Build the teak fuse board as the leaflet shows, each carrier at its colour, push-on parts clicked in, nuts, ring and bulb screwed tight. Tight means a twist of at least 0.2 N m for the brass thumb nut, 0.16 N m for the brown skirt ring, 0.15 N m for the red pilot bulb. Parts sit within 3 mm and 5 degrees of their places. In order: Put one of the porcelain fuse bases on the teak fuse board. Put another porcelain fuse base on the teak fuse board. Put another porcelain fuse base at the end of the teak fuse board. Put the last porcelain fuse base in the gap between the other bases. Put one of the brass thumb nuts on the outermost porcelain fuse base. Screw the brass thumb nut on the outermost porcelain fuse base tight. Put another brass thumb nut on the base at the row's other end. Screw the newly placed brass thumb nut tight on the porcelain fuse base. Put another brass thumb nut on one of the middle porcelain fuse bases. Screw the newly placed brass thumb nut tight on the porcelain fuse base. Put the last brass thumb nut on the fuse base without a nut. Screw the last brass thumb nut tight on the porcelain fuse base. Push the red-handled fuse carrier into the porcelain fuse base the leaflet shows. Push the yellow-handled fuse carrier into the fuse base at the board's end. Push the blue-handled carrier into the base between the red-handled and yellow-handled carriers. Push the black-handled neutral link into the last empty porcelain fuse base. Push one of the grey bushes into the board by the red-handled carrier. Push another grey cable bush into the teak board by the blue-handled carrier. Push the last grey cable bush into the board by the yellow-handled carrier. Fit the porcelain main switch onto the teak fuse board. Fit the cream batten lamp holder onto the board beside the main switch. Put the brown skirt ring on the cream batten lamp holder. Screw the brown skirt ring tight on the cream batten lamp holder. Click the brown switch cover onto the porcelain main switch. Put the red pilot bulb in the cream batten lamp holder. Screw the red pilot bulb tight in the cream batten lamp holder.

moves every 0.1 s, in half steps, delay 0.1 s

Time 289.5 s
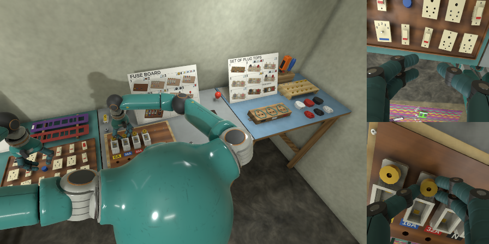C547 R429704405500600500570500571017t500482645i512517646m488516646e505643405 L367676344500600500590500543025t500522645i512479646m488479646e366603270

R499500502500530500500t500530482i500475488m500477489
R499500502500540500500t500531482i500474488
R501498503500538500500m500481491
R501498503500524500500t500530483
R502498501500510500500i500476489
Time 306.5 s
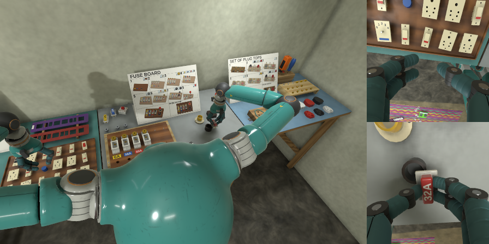C547 R551701434500600500594500534009t500486644i512512646m488512646e611628391 L367676344500600500590500543025t500522645i512479646m488479646e366603270

R380486462
R380488462
R380488462499500502500
R378490461
R378490461
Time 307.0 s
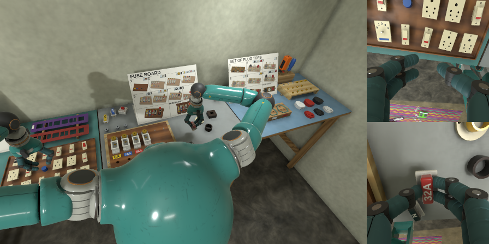C547 R519696424500600500594500534009t500486644i512512646m488512646e592637407 L367676344500600500590500543025t500522645i512479646m488479646e366603270

R380490462
R380490462
R382490462
R381490460
R381490460
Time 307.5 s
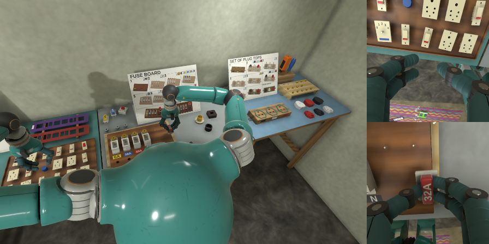C547 R487694413500600500594500534009t500486644i512512646m488512646e562643418 L367676344500600500590500543025t500522645i512479646m488479646e366604270

R380490462
R385492464
R396496465
R414500472
R435504480
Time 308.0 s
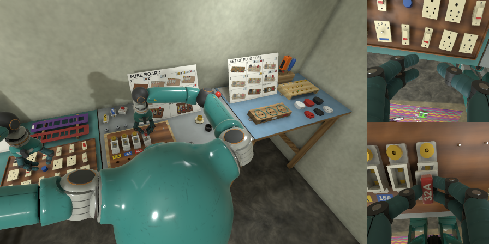C547 R456692403500600499594500534009t500486644i512512646m488512646e529642417 L367676344500600500590500543025t500522645i512479646m488479646e366604270

R458508486
R478510492
R493506497
R498502499
hold
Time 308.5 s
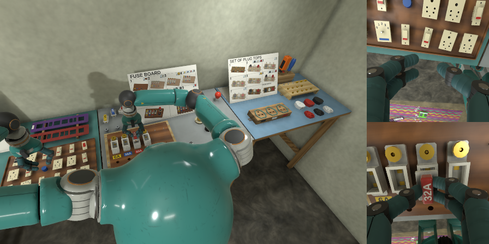C547 R446694400500600499594500534009t500486644i512512646m488512646e519643413 L367676344500600500590500543025t500522645i512479646m488479646e366604270

R500500500
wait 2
R502502501498500499500
R501506503495500496500
R501510503493502495500
R502510501
R502510501
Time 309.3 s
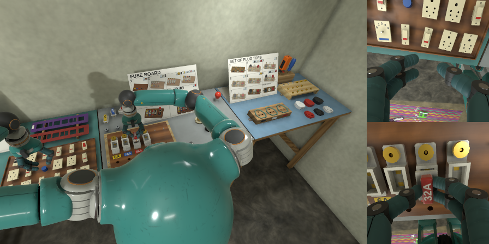C547 R446695400502600497594499534009t500486644i512512646m488512646e519643413 L367676344500600500590500543025t500522645i512479646m488479646e366603270

R500510500
R500510500
R500510500
R500512500
R500514500
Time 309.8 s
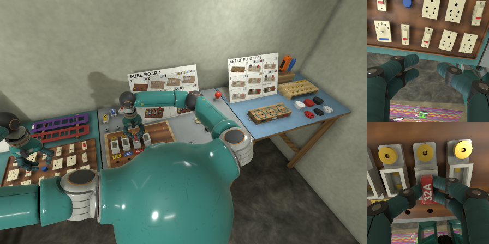C547 R446697400502600496594499533009t500486644i512512646m488512646e519645413 L367676344500600500590500543025t500522645i512479646m488479646e366603270

R500516500
R500514500
R501518498
R501520498
R500524500
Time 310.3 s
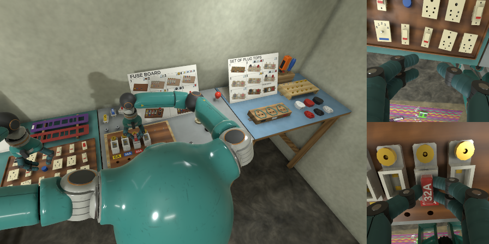C547 R446699400502600496594500533009t500486644i512512646m488513646e519646413 L367676344500600500590500543025t500522645i512479646m488479646e366604270

R500524500
R500526500
R502530501
R499500502
hold
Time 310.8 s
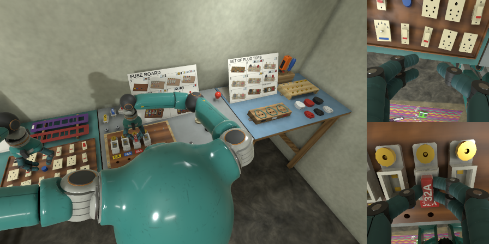C547 R446700400501600497594500534009t500486644i512513645m488513646e519646413 L368676344500600500590500543025t500522645i512479646m488479646e366604270

hold
hold
hold
hold
R500500500t500516493i500487495m500487495
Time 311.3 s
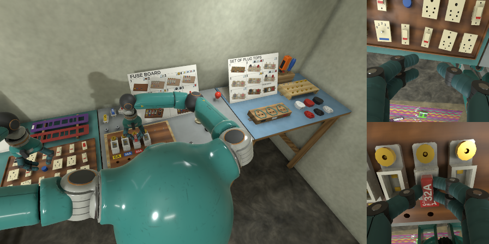C547 R446700400502600496594499533009t500486644i512512645m488513646e519646413 L367676344500600500590500543025t500522645i512479646m488479646e366603270

Rt500499500i500499500m500499500
Rt500499500i500501500m500501500 L500502500
R500496500t500498500i500503500m500503500
R500482500t500497500i500504500m500504500
R506464502
R532452506500506500500t500497500
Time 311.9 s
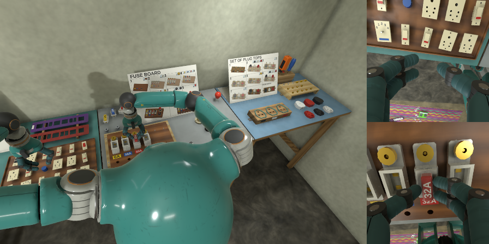C547 R447696400502600496594499533018t500481645i512517646m488517646e520644413 L367676344500600500590500543025t500522645i512479646m488479646e366603270

R563448509500514500500i500503500m500504500
R595456514500522500500t500498501i500504501e593462531
R618468521500528500500t500498501e618464527
R631476521500530500500
R633482520500530500500t500499500m500501500
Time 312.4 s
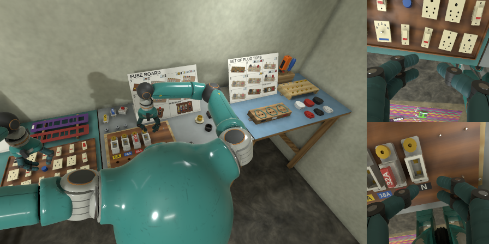C547 R472685404500600497599500514025t500478645i512521647m488521646e545636420 L367676344500600500590500543025t500522645i512479646m488479646e366603270

R633486522501530498500t500499500i500501500
R633486522501530498500
R631484521500528500500
R631484521498528499500
R631486521499530497500
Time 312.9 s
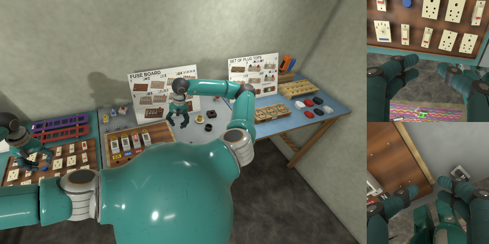C547 R504681410499600498599501489026t500478645i512521647m488521647e575633415 L367676344500600500590500543025t500522645i512479646m488479646e366603270

R631486521501530498500
R631484521501528498500
R631484521501528498500
R631484521501530498500
R631486521503528499500
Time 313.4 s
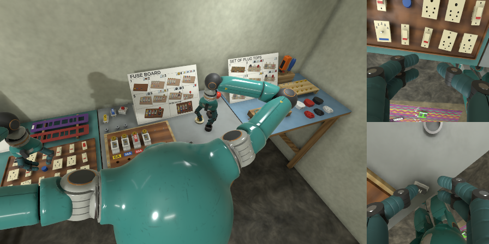C547 R539677415500600499593500463026t500478645i512521647m488521647e608621394 L367676344500600500590500543025t500522645i512479646m488479646e366603270

R626488522503528499500
R616490520501526498500
R594496516501520498500
R572502512501516498500
R548506507501510498500
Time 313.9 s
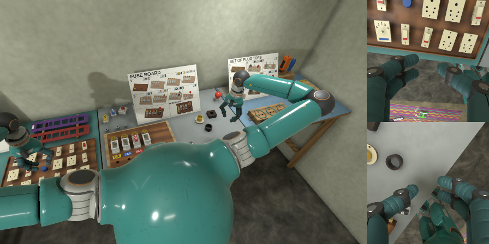C547 R570675421500600500581500442026t500478645i512521647m488521647e619602366 L367676344500600500590500543025t500522645i512479646m488479646e366603270

R526508503
R510506502500502500500
hold
hold
hold
B504495500
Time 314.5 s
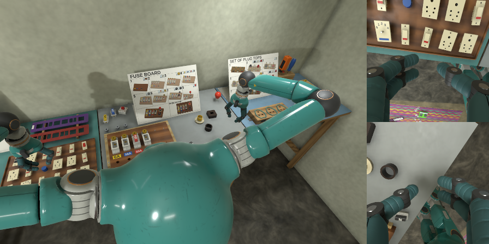C547 R574676421500600500580500440026t500478645i512521647m488521647e620601365 L367676344500600500590500543025t500522645i512479646m488479646e366603270

B510487500
B516479500
B520473501
B522471501
B521473501
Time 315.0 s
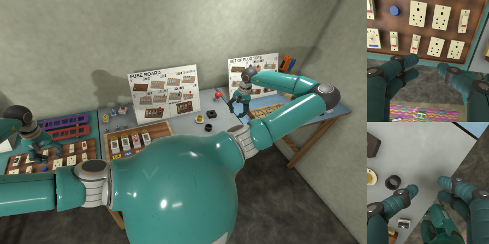C547 R580676431500600500580500440026t500478645i512521647m488521647e625601373 L374676354500600500590500543025t500522645i512479646m488479646e372603278

B517478500
B511486500
hold
R498498495
hold
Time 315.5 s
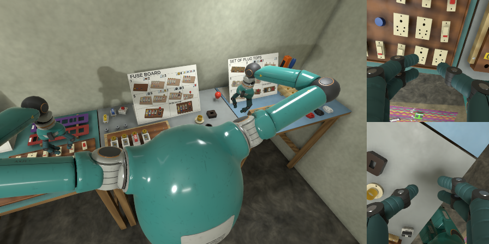C547 R585677441500600499580500440026t500478645i512521647m488521647e631601384 L379676363500600500590500543025t500522645i512479646m488479646e378603289

hold
hold
hold
hold
hold
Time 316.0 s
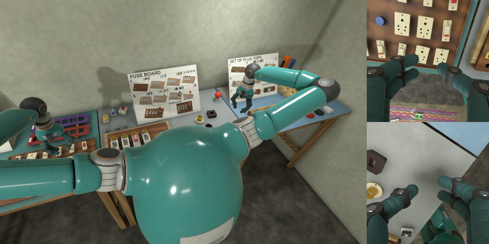C547 R585677440500600500580500440026t500478645i512521647m488521647e631601384 L379676362500600500590500543025t500522645i512479646m488479646e378603289

hold
hold
L504504518t500504500i500497500m500497500
L507510539500502500500
L510516566500504500500t500503500i500497500m500497500
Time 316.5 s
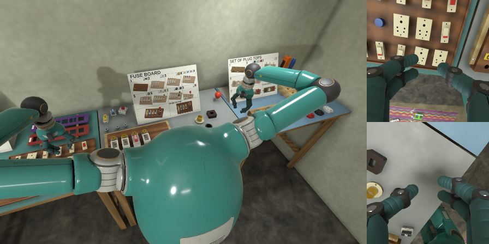C547 R585676440500600500580500440026t500478645i512521647m488521647e631601384 L379677365500600500590500543028t500523645i512478646m488478646e377604290

L514520588500506500500
L518526611500508500500
L519530625500508500500
L522530630500506500500
L522530628502506501500e505544628
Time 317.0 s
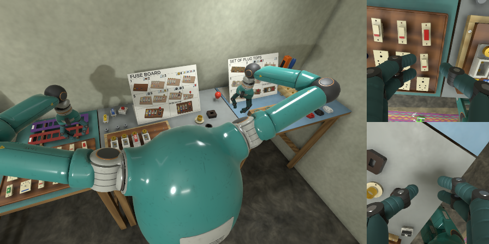C547 R585676440500600500580499440026t500478645i512521647m488521647e631601384 L384684392501600499593500537032t500525645i512476646m488476647e370616315

L522530628501508503500e519536625
L522530628501508503500
L522534630502508501500
L519536625502508501500
L517534613502508501500
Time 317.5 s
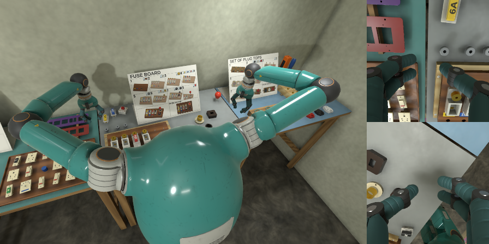C547 R585677440501600500580499440026t500478645i512521647m488521647e631601384 L390693430501600499595500530032t500525645i512476646m488476647e379629356

L514530593
L510524564502504501500
L505520538
L499516521
L498510510
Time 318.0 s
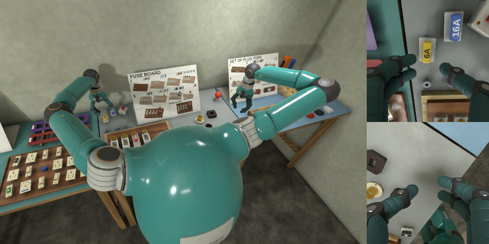C547 R585676440500600500580500440026t500478645i512521647m488521647e631601384 L393699445501600499596500527032t500525645i512476646m488476647e390634370

L500504504
hold
hold
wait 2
L498508499
L496518499
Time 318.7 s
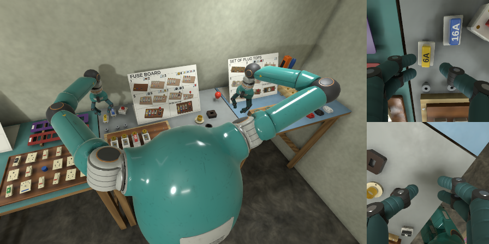C547 R585676440500600500580500440026t500478645i512521647m488521647e631601384 L393700446500600500596500527032t500525645i512476646m488476647e391635372

L496530499
L496536499501500503500
L498536499
L500528500
L500520500
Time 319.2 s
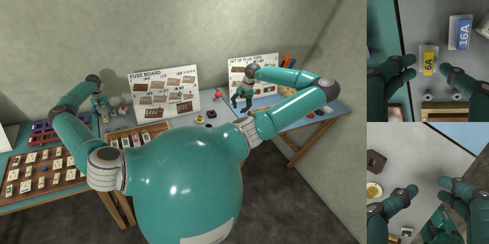C547 R585677440500600500580500440026t500478645i512521647m488521647e631601384 L392708445499600500596501527032t500525645i512476646m488476647e391639372

L501512498
L500506500
L500502500
hold
hold
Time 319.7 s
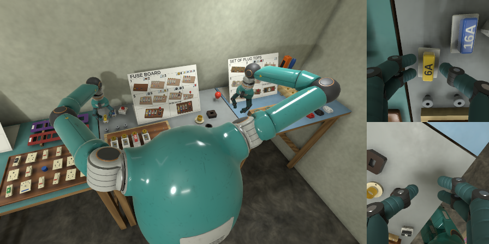C547 R585676440500600500580500440026t500478645i512521647m488521647e631601384 L392711445499600500596501527032t500525645i512476646m488476647e391640372

Lt500496500i500504500m500504500
L501502498i500505500m500505500
Lt500496500
Lt500496500i500505500m500505500
Lt500496500i500505500m500505500
Lt500496500i500505500m500505500
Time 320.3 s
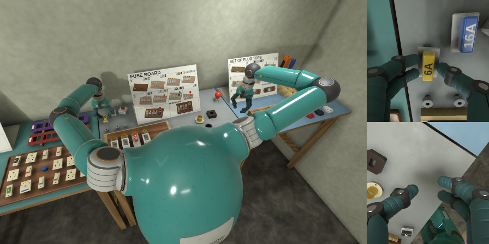C547 R585677440500600500580500440026t500478645i512521647m488521647e631601384 L392711445499600500596501527022t500521645i512481646m488481647e391640371

Lt500496500i500505500m500505500
Lt500496500i500499500m500499500
Lt500495498i500503498m500505498
Lt500483492i500513494m500515494
Lt500473485i500524489m500524489
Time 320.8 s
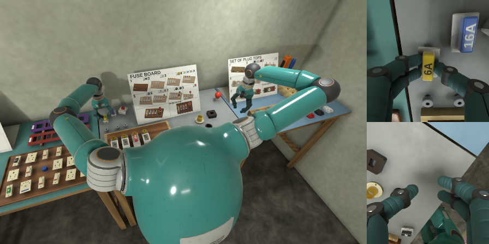C547 R585677440500600500580500440026t500478645i512521647m488521647e631601384 L392711445499600500596501527014t500516645i512485646m488484647e391640371

Lt500471482i500526488m500525488
Lt500470481
hold
Lm500523489
L500498500
L500490500
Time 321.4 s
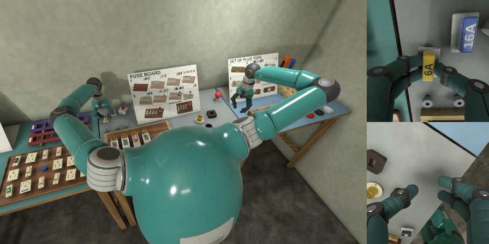C547 R585676440500600500580500440026t500478645i512521647m488521647e631601384 L392711445499600500596501527010t500515645i512488645m488487645e391640371

L500480500
L502466494
L508454486
L521446461
L536446432500496500500
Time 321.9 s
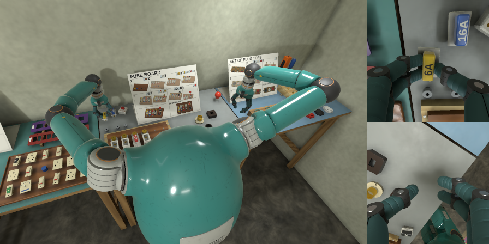C547 R585677440500600500580500440026t500478645i512521647m488521647e631601384 L393704444499600501596501527010t500515645i512488645m488487645e389636370

L548454407
L557468389499496497500
L561480382499496497500
L561486382498494499500e467474430
L560492386e476474440
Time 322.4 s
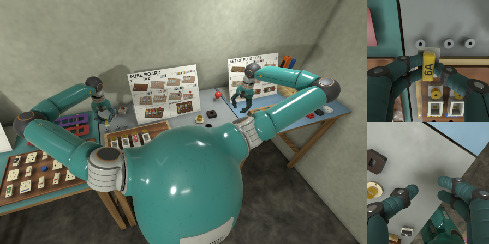C547 R585677440500600500580500440026t500478645i512521647m488521647e631601384 L406693419499600501595500530010t500515645i512488645m488487645e376628351

L557496393496496499500
L546500412499496497500
L535504434
L522508459498498499500
L512510479
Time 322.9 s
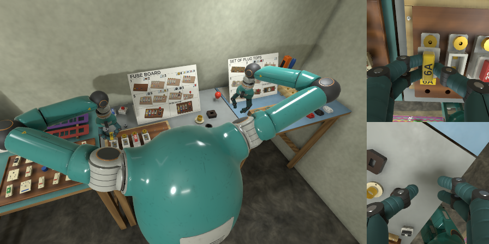C547 R585676440500600500580500440026t500478645i512521647m488521647e631601383 L419692394499600501594500534009t500514644i512487645m488487646e372624337

L506508489
hold
hold
hold
hold
L500504500
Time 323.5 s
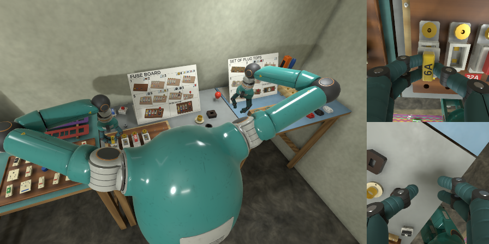C547 R585676440500600500580500440026t500478645i512521647m488521647e631601384 L421694391499600500594500534009t500514644i512487645m488487646e371624336

L501508498
L501510498
L500510500
L500510500
L500510500
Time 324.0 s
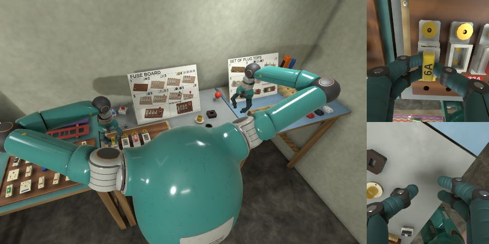C547 R585677440500600500580500440026t500478645i512521647m488521647e631601384 L421696391499600500594500534009t500514644i512487645m488487646e371626337

L500510500
L500510500
L500510500
L500512500
L500514500
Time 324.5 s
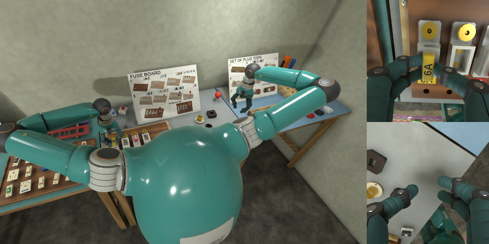C547 R585676440500600500580500440026t500478645i512521647m488521647e631601384 L421698391499600501594501534009t500514644i512487645m488487646e371627337

L500514500
L500516500
L500520500t500471483
L500522500
L500522500
